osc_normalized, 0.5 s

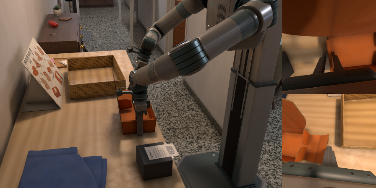R 491 -199 58, 43 12 -90, -11 -98 -19, 0. L 537 147 15, 0 0 -100, -10 -99 0, 26. Base. Camera 846 1262 788, -24 -86 -45, -96 27 0

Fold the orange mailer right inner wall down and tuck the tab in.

[0.007, 0.046, 0.073, 0.171, 0.199, -0.086, 1.00, 0.000, 0.000, 0.000, 0.000, 0.000, 0.000, 0.56, 0.000, 0.000, 0.000]
